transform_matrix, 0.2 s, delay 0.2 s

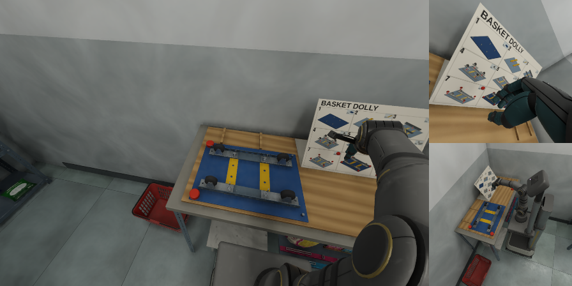R 460 -203 1078, 9 -7 -99, 78 -62 11, 17, tips 13 26 105, 22 56 107, 6 56 106. Base. Head 11 45. Camera 19 174 1496, 69 14 -71, 19 -98 0
matrix: 0.624 0.776 0.091 0.460 0.782 -0.620 -0.068 -0.203 0.004 0.114 -0.994 1.078; gripper: 0.017; thumb: 0.013 0.026 0.105; index: 0.022 0.056 0.107; middle: 0.006 0.056 0.106
base: 0.000 0.000 0.000
head: 0.194 0.786

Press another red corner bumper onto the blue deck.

matrix: 0.969 0.245 0.030 0.390 0.247 -0.962 -0.115 -0.300 0.001 0.119 -0.993 1.059; gripper: 0.050; thumb: 0.013 0.008 0.104; index: 0.020 0.071 0.105; middle: 0.006 0.070 0.105
